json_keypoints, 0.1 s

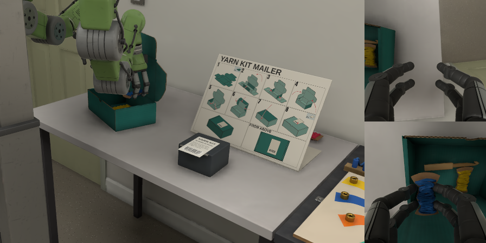R 412 67 119, 5 -2 -100, 14 99 -1, 27, tips 18 -22 146, 18 21 147, -18 22 147, -18 -21 146. L 442 391 151, -2 1 -100, 3 100 0, 40, tips 18 28 146, 18 -28 146, -18 -28 146, -18 28 146. Base. Camera -510 -1070 642, 66 64 -40, 71 -70 5
{"right": {"points": [406.6, 69.9, 239.0, 409.0, 44.3, 119.5, 415.5, 90.6, 118.9], "thumb": [18.5, -22.0, 146.3], "index": [18.4, 20.7, 146.9], "middle": [-18.4, 22.0, 146.9], "ring": [-18.4, -21.2, 146.2]}, "left": {"points": [444.1, 389.9, 271.4, 443.1, 420.6, 151.5, 441.4, 360.5, 151.2], "thumb": [18.5, 28.1, 146.2], "index": [18.4, -28.0, 146.3], "middle": [-18.4, -27.8, 146.3], "ring": [-18.4, 28.1, 146.1]}, "base": [0.0, 0.0, 0.000]}

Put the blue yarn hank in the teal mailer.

{"right": {"points": [416.6, 103.7, 215.4, 420.5, 79.4, 95.8, 428.7, 124.2, 95.6], "thumb": [18.4, -21.0, 146.1], "index": [18.4, 19.9, 146.8], "middle": [-18.4, 21.3, 146.8], "ring": [-18.4, -20.6, 146.0]}, "left": {"points": [443.9, 390.1, 271.3, 442.9, 420.6, 151.5, 441.2, 360.8, 151.2], "thumb": [18.5, 27.2, 146.0], "index": [18.4, -28.3, 146.2], "middle": [-18.4, -27.9, 146.3], "ring": [-18.4, 28.3, 146.1]}, "base": [0.1, 0.0, 0.000]}
